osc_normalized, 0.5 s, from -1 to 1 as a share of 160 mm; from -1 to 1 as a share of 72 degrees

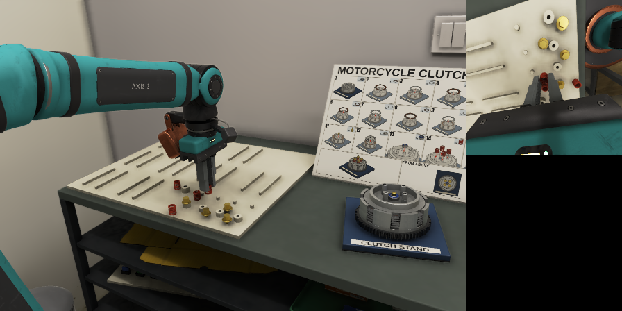R 446 -81 922, 0 0 -100, -98 21 0, 15. Camera -292 -443 1312, 86 35 -37, 35 -94 -6

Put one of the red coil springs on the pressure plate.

[0.019, -0.238, 0.191, 0.000, 0.001, 0.028, 1.00]
